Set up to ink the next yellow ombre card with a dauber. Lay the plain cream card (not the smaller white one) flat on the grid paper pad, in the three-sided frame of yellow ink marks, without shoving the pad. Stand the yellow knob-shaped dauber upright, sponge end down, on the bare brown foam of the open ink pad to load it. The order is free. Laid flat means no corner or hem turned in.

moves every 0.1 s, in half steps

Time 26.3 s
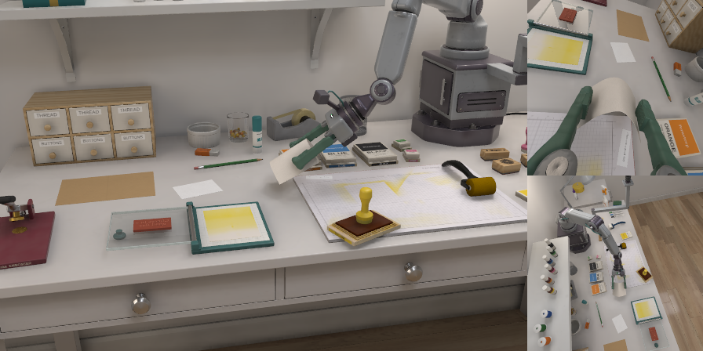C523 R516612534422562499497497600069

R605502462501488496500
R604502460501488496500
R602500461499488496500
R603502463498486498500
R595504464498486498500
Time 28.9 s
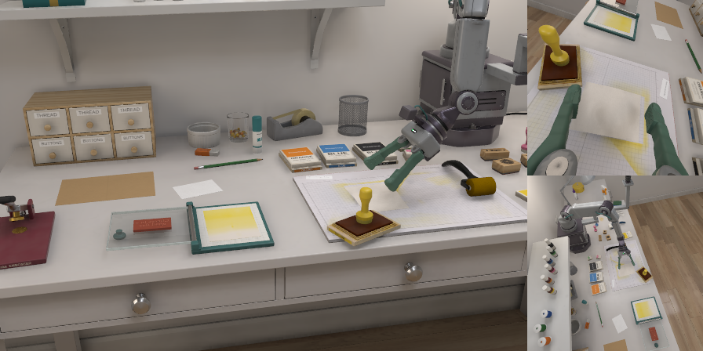C523 R555617520425564484479500598099

R500484502
hold
hold
hold
hold
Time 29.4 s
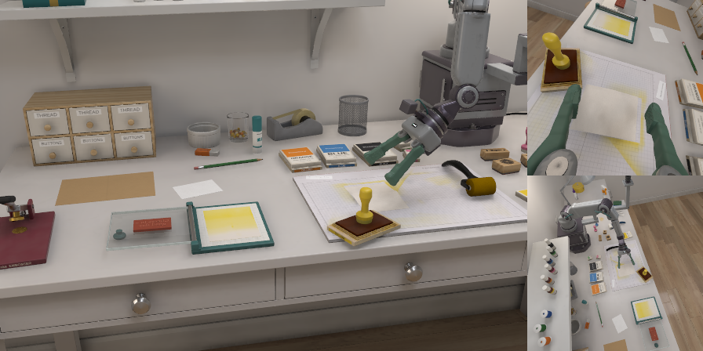C523 R555615520425564484479500598099

hold
hold
hold
hold
hold
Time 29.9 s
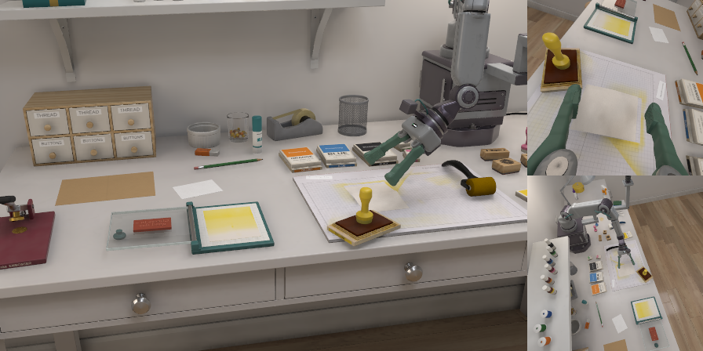C523 R555615520425564484479500598099

done
